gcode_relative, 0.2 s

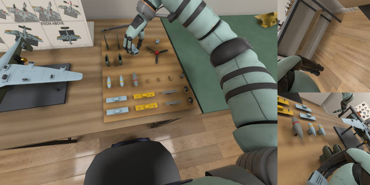R 570 -69 869, 1 -1 -100, -45 89 -1, 21, tips 13 22 104, 20 55 106, 6 55 105. L 147 556 768, -21 -1 -98, -15 -99 4, 81, tips 13 10 103, 18 -89 104, 3 -90 105. Base. Camera 249 -14 1155, 40 -13 -91, -17 -98 7

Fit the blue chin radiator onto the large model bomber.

T1 G91 G1 X-10.6 Y1.9 Z9.9 A-0.1 B0.1 C-2.3 S6.3
